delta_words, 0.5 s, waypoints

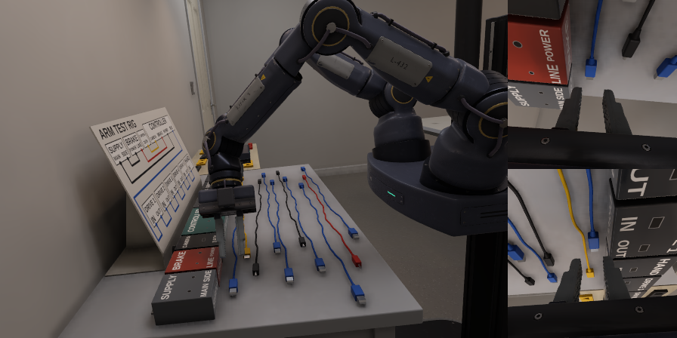R -95 303 1145, -2 82 57, -100 0 -4, 25. L -74 301 570, 2 82 -57, 100 0 4, 25. Base. Camera 371, -3 25 97, 99 10 0

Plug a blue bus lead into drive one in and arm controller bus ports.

R right 8 up 1 away 14 tipaway 0 L right 0 ccw 1 B500500500
